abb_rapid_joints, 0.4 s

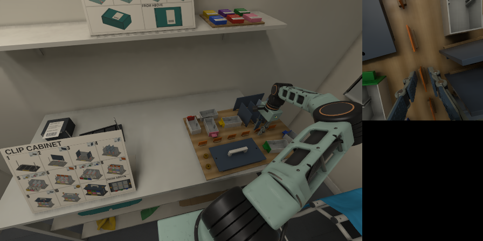R joints 71 76 54 65 -59 65 -111, 470 -447 33, 0 2 -100, 100 5 0, 30. Torso joints 424. Base. Head -12 47. Camera -2 118 740, 66 -14 -73, -21 -98 0
MoveAbsJ [71.2,76.1,53.5,65.3,-58.6,65.3,-110.8], vmax, fine, tool0;
g_MoveTo 29.7;
Set_torso [424.4];
Set_base [0.0,0.0,0.0];
Set_head [-12.1,47.2];

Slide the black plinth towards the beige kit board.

MoveAbsJ [73.1,68.6,57.8,67.7,-55.6,71.5,-109.5], vmax, fine, tool0;
g_MoveTo 43.7;
Set_torso [423.1];
